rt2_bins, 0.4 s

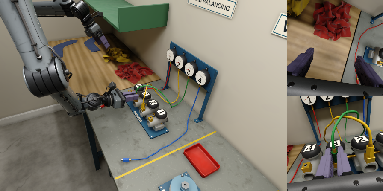R 410 -205 939, 99 -1 -16, -1 -100 1, 14. L 383 164 1069, 44 -11 -89, 12 -98 18, 94. Base. Camera 92 -834 1506, 39 67 -63, 88 -47 4

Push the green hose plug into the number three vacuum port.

0 128 128 128 128 128 128 181 128 128 128 128 128 128 0 128 128 128
